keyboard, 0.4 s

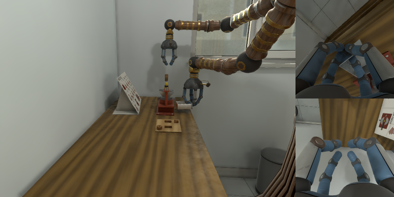R 165 99 1557, 0 100 0, -71 0 71, 28, tips 0 -24 179, 24 0 179, 0 24 179, -24 -1 179. L 313 360 1309, 0 100 -1, 1 -1 -100, 8, tips 0 14 179, 16 0 179, 0 -14 179, -23 0 178. Base. Camera 420, 0 24 97, 100 0 0

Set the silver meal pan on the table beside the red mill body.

R> x1 L> f13 x8 thumb -1 0 0 ring 0 2 1
